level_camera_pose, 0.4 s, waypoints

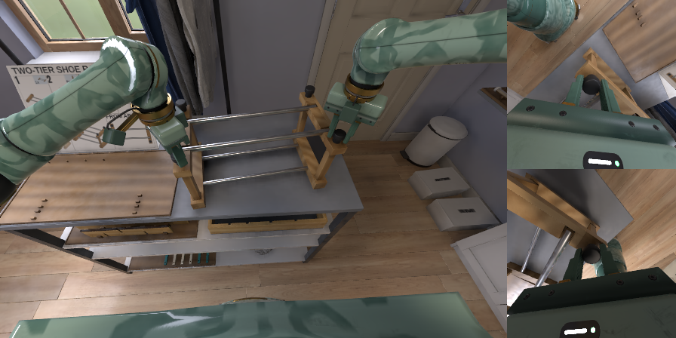R 220 368 379, 1 100 2, 86 0 -52, 30. L -178 367 306, 1 100 0, -66 1 75, 30. Base. Camera 595, 0 81 59, 100 0 0
R555592345501600502586500448030 L455592327501600500434501575030 B500500500

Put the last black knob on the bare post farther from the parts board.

R555593345500600501528501404042 L455593327500600500502500600042
